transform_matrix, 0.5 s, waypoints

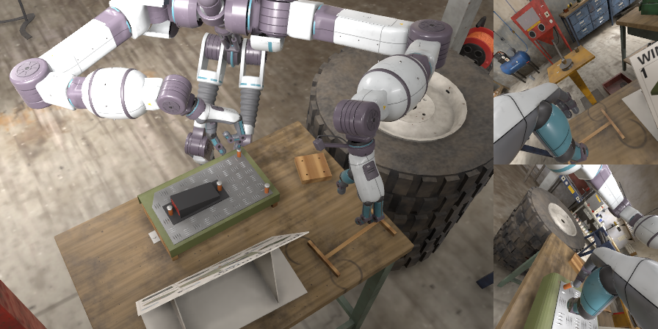R 519 141 129, 26 24 -94, -49 87 9, 13, tips 21 33 153, 23 80 154, 9 54 93. L 706 506 206, -13 -12 -99, -72 -67 17, 68, tips 22 -13 153, 33 -102 155, 9 -102 154. Base. Camera 1430 373 1255, -60 -12 -79, -19 98 0
right matrix: -0.835 -0.485 0.258 0.519 -0.433 0.870 0.236 0.141 -0.339 0.086 -0.937 0.129; gripper: 0.013; thumb: 0.021 0.033 0.153; index: 0.023 0.080 0.154; middle: 0.009 0.054 0.093
left matrix: 0.683 -0.720 -0.126 0.706 -0.730 -0.673 -0.118 0.506 0.000 0.172 -0.985 0.206; gripper: 0.068; thumb: 0.022 -0.013 0.153; index: 0.033 -0.102 0.155; middle: 0.009 -0.102 0.154
base: 0.000 0.000 0.000

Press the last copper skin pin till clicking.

right matrix: -0.836 -0.486 0.257 0.520 -0.435 0.870 0.231 0.140 -0.336 0.081 -0.938 0.110; gripper: 0.017; index: 0.022 0.086 0.155; middle: 0.009 0.054 0.092
left matrix: 0.683 -0.719 -0.126 0.707 -0.730 -0.673 -0.118 0.506 0.000 0.173 -0.985 0.205; gripper: 0.069
